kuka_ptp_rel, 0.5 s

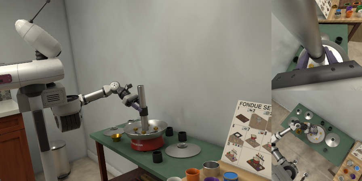R joints -97 85 78 111 55 60 44, 692 167 236, 50 -64 -58, -79 -61 -1, 51. Torso joints 566. Base. Camera 124 -1309 652, 34 92 -19, 93 -36 -11

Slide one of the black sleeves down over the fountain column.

PTP_REL {A1 -1.26, A2 -5.58, A3 8.18, A4 0.28, A5 5.27, A6 -3.78, A7 5.07}
GRIP(36.7)
SET_torso({t1 -2.3})
